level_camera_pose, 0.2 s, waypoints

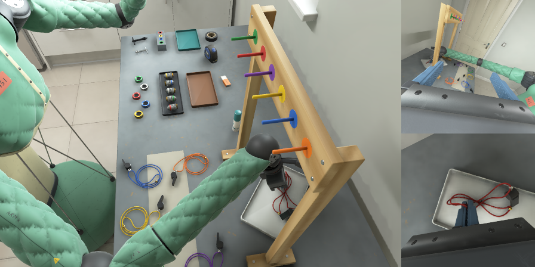R 253 807 417, 46 89 -2, -1 -1 -100, 2. L -120 394 842, 18 16 -97, -96 -18 -21, 110. Camera 833, -1 79 61, 100 1 0
R563702354546589498499499400002 L470598461518516403404482479110

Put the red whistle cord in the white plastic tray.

R563702354546589499499500400018
